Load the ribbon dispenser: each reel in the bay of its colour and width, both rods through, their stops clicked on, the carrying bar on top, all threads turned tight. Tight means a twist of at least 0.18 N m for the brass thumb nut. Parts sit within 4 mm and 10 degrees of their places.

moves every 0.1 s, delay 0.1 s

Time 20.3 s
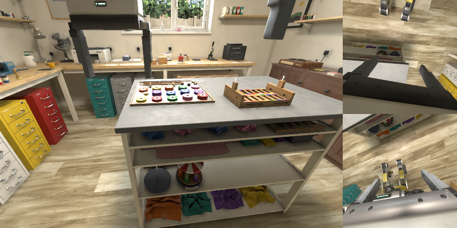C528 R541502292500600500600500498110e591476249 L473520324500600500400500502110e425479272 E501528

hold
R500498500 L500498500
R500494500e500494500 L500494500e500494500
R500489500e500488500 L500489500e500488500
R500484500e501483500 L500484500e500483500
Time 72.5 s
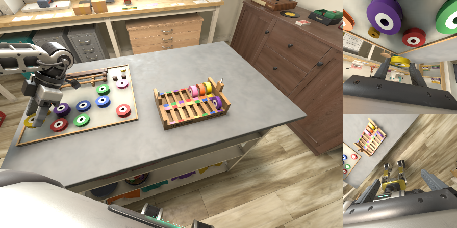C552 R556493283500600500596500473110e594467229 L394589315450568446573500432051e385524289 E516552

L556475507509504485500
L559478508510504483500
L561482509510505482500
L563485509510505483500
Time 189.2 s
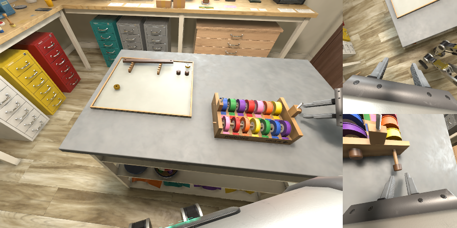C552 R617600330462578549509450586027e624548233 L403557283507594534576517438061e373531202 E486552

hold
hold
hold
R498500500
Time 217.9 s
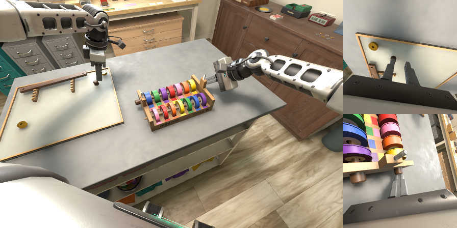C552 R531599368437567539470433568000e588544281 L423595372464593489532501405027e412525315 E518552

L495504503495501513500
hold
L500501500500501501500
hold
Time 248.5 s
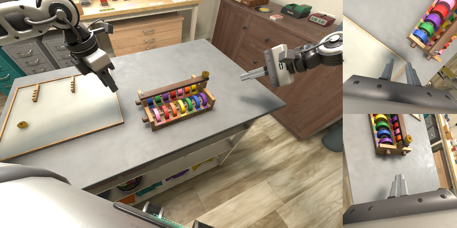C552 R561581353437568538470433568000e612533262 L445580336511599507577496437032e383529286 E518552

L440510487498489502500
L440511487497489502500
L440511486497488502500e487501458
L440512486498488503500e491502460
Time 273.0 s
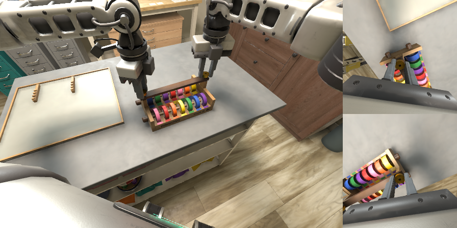C552 R529581355500600500600500507025e561524290 L477581332500600500526500597023e407528313 E518552

R500500500500553500500 L500500500500554500500
R500500500500555500500 L500500500500555500500
R500500500500555500500 L500500500500555500500
R500500500500555500500 L500500500500555500500e501498500
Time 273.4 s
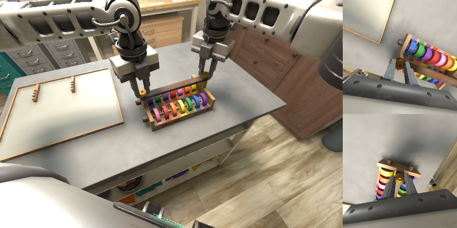C552 R529581355500600500574500433025e561523290 L477581332500600500588500548023e407529312 E518552

R500500500500555500500 L500500500500555500500
R500500500500555500500 L500500500500555500500
R500500500500555500500 L500500500500555500500
R501500500500556500500 L500500500500556500500
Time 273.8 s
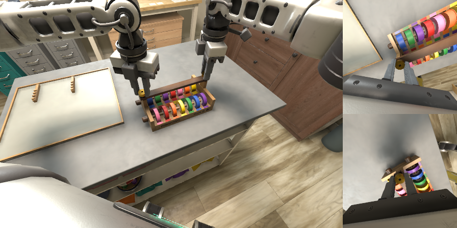C552 R529581355500600500489500401025e561523290 L477581332500600500590500457023e407529312 E518552

R501500500500556500500 L500500500500556500500e501498500
R500500500500555500500 L500500500500555500500
R500499500500555500500 L500500500501555500500
R500499500500555500500 L500500500501555500500
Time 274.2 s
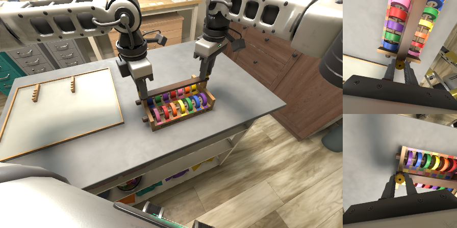C552 R529581355500600500418500443025e561522290 L477581331500600500527500404023e407529313 E518552

R500499500500555500500e500494498 L500500500500555500500
R500499500500555500500 L500500500500555500500
R500499500500555500500 L500499500500555500500
R500499500500555500500 L500499500500555500500e500499501
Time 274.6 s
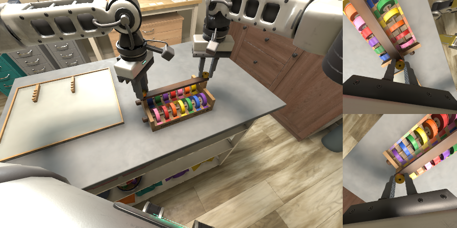C552 R529581355500600500403500523025e560521290 L477581331500600500446500416023e407530313 E518552

R500499500500555500500 L500499500500556500500
R500499500500555500500 L500499500500556500500
R500499500500555500500 L500499500500555500500
R500499500500555500500 L500499500500555500500e499498501
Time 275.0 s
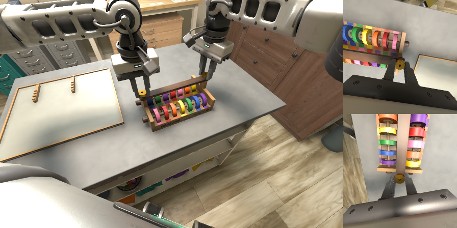C552 R529581355500600500452500588025e560520290 L477581331500600500401500485023e407530313 E518552

R500499500500556500500 L500499500500555500500
R500499500500556500500 L500499500500555500500
R500499500500555500500 L500499500500555500500
R500499500500551500500 L500499500500552500500
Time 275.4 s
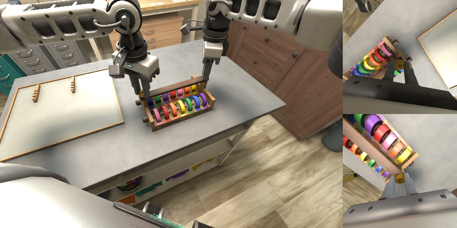C552 R529581355500600500535500594025e560519290 L477581331500600500423500564023e407530313 E518552

R500499500500532500500 L500499500500532500500e499498500
L500499500500511500500
hold
R500499500500500500500
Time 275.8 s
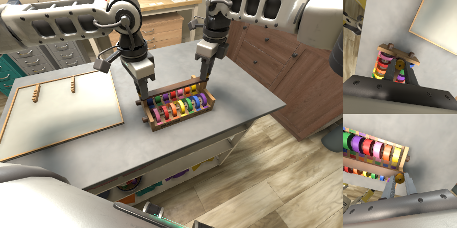C552 R529581355500600500559500580025e560518290 L477581331500600500444500583023e407530313 E518552

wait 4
R500498500 L500498500
hold
hold
R500498500500500500510 L500498500500500500510
R500498500500500500507 L500498500500500500509
hold
R500501499
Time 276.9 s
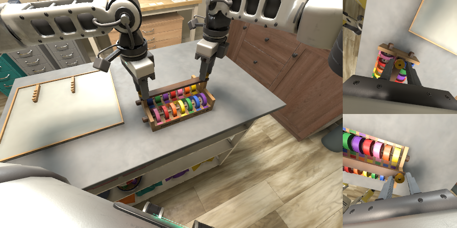C552 R529581355500600500559500580032e559518290 L477581332500600500444500583032e407530313 E518552

R500501499500487500500 L500501500500487500500
R500500500500465500500 L500501499500465500500
R500500500500450500500 L500500499500450500500
R500500500500446500500 L499500500500445500500e499498500
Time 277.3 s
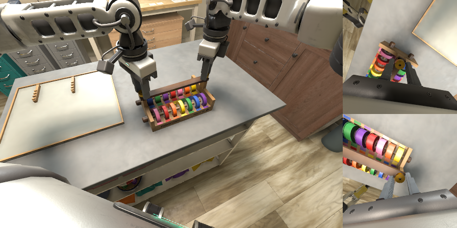C552 R529581355500600500537500593032e560518290 L477581332500600500425500566032e407530313 E518552

R501500500500445500500 L500500500500445500500
R500500500500445500500 L500500500500445500500
R500501500500445500500 L500500500500445500500
R500500500500445500500e500502500 L500500500500445500500e499498499
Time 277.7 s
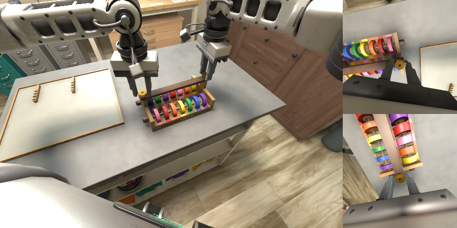C552 R529581355500600500447500585032e560520290 L477581331500600500402500478032e407530313 E518552

R500500500500445500500 L500500500500445500500
R500500500500445500500 L500499500500445500500
R500500500500445500500 L500500500500445500500
R500500500500444500500 L500500500500445500500
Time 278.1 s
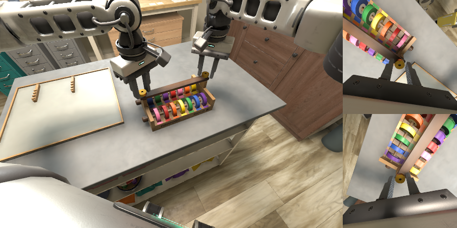C552 R529580355500600500401500517032e560521290 L477580332500600500452500413032e407529313 E518552

R500500500501444500500 L500500500500445500500e500498499
R500500500500445500500 L500500500500445500500
R500500500500445500500 L500500500501445500500
R499500500500445500500 L500500500500444500500
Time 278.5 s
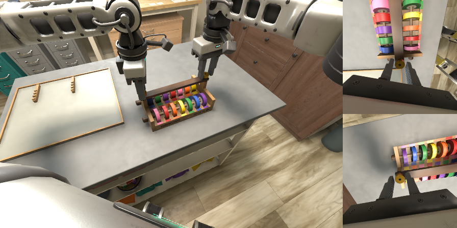C552 R529581355500600500416500445032e561522290 L477581332500600500523500403032e407529313 E518552

R500500500500445500500e500500500 L500500500500444500500e500497500
R501500500500445500500 L500500500500445500500
R500500500500445500500 L500500500500445500500
R500500500500445500500 L500500500500445500500
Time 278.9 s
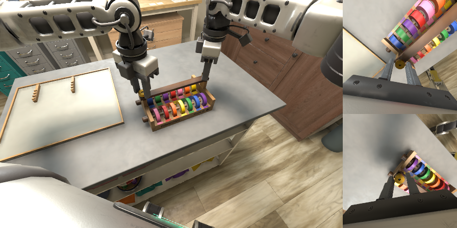C552 R529581355500600500485500401032e561522290 L477580332500600500588500453032e407528313 E518552

R500500500500445500500 L500500500500445500500
R500500500500445500500 L500500500500445500500e501498500
R500500500500445500500 L500500500500445500500
R500500500500445500500 L500500500500445500500
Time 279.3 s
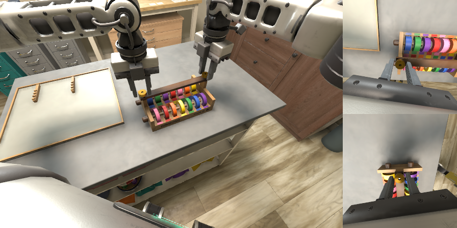C552 R529581355500600500564500423032e561523290 L477581332500600500594500535032e407529312 E518552

R500500500500445500500 L500500500500445500500
R500500500500445500500 L500500500500445500500e501498500
R500500500500457500500 L500500500500458500500
R500500500500480500500 L500500500500480500500
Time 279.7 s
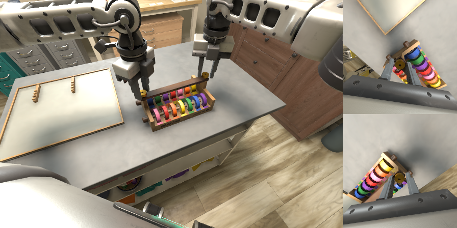C552 R529581355500600500600500497032e562524290 L477581332500600500536500593032e407529312 E518552

hold
hold
R500500500500500499500
hold
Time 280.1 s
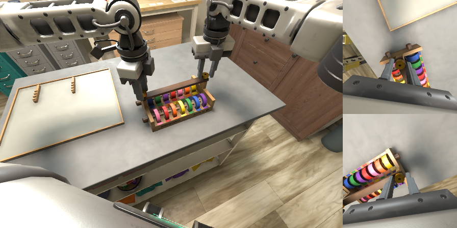C552 R529581355500600500599500515032e562524290 L477581332500600500519500598032e407529312 E518552

R500500500500500500500
L500501500
hold
hold
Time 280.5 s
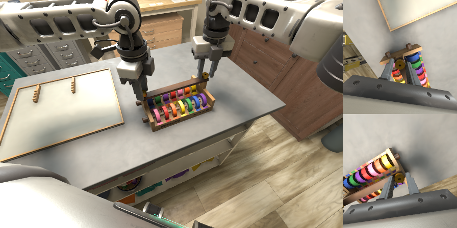C552 R529581355500600500599500515032e562524290 L477581332500600500519500598032e407529312 E518552

hold
R500500500500500500485 L500500500500500500485
hold
hold
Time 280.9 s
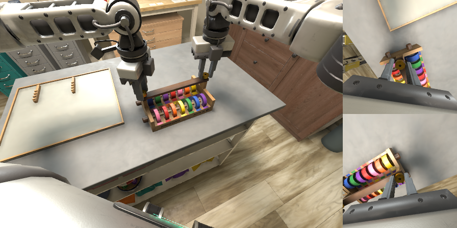C552 R529581355500600500599500515025e562524290 L477581332500600500519500598023e407529312 E518552

hold
R500500500500513500500 L500500499500512500500
R500500500500535500500 L500500499500535500500
R500500500500550500500 L500500499500550500490
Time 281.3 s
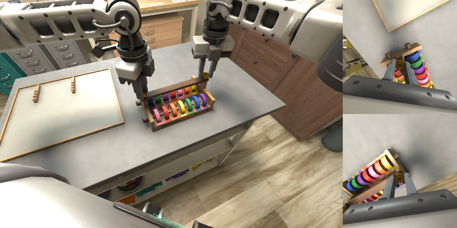C552 R529581355500600500600500499025e562524290 L477581332500600500533500594023e407529312 E518552

R500500500500554500500 L500500499500555500500
R501500500500555500500e500501500 L500500499500556500500e500498500
R501500500500556500500 L500500499500556500500
R501499500500556500500 L500500499500556500500
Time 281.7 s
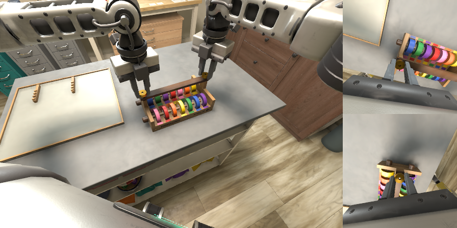C552 R529581355500600500567500426025e561523290 L477581332500600500592500539023e407529312 E518552

R501499500500555500500 L500500499500555500500
R501499500500555500500 L499500499500555500500
R501499500500555500500e499496500 L499500499500556500500e500498499
R501499499500555500500 L499500499500556500500
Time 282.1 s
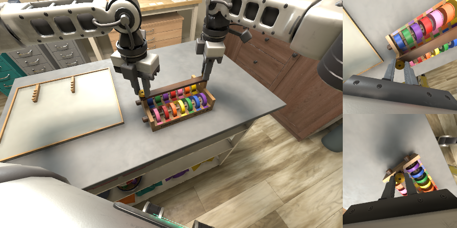C552 R529581355500600500479500402025e561523290 L477581332500600500585500448023e407529312 E518552

R501499499500556500500 L499500499500556500500
R501499499500556500500 L499500499500556500500
R501499499500555500500 L499499499500555500500
R501499500500555500500 L499499500501555500500
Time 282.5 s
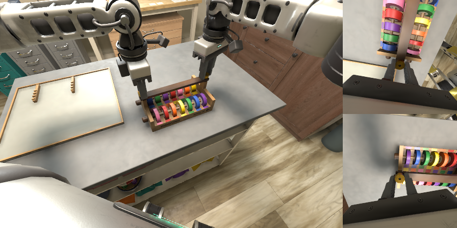C552 R529581355500600500413500451025e561522290 L477581331500600500518500402023e407529312 E518552

R501499500499555500500 L499499500501556500500e499498500
R500499500500555500500 L499499500500556500500
R500499500500556500500 L499499500500556500500
R500499500500556500500 L499499500500555500500
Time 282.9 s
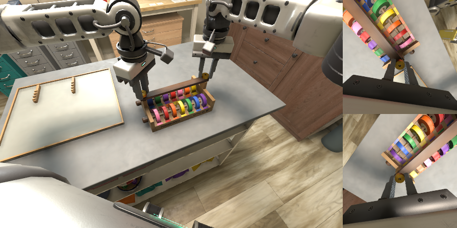C552 R529581355500600500406500533025e561521290 L477582331500600500438500422023e407530313 E518552

R500499500500555500500 L499499500500555500500
R500499500500555500500 L499499500500555500500e499498500
R499499500500555500500 L500499500500555500500
R499499500500555500500e496493499 L500499500500555500500
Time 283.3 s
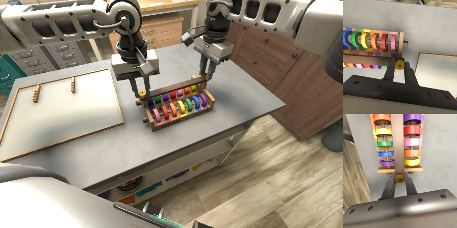C552 R529581355500600500462500593025e561520290 L477582331500600500400500494023e407530313 E518552

R499499500500555500500 L500499500500555500500
R499499500500555500500 L500499500500556500500e500499501
R499499500500555500500 L500499500500556500500
R499499500500543500500 L500499500500542500500
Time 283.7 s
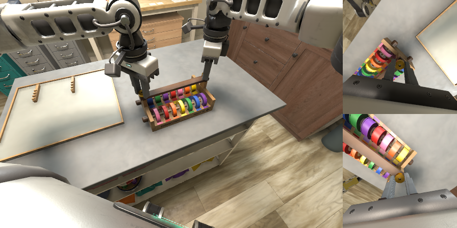C552 R529581355500600500544500590025e560518290 L477581331500600500430500571023e407530313 E518552

R499499500500520500500 L500499500500520500500
R499499500500505500500
hold
hold
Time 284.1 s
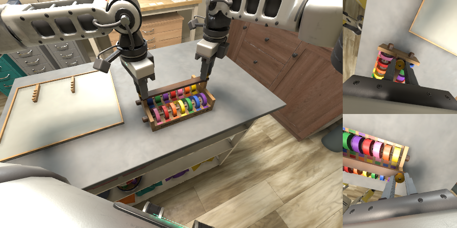C552 R529581355500600500560500580025e559517290 L477581331500600500443500582023e407530313 E518552

hold
hold
L500498500
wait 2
R499499500500499500510 L500498500500500500510
R500499500500500500507 L500498500500500500509
R500499500500500500500
L500500500500500500500
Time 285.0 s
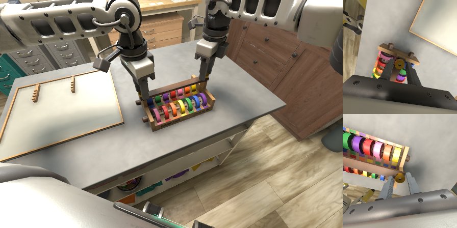C552 R529581355500600500560500580032e559517290 L477580332500600500443500582032e407530313 E518552

R500501500500487500500 L500501500500487500500
R500500500500465500500 L500501499500465500500e499498500
R500500500500450500500 L500500499500450500500
R500500500500446500500 L500500500500446500500
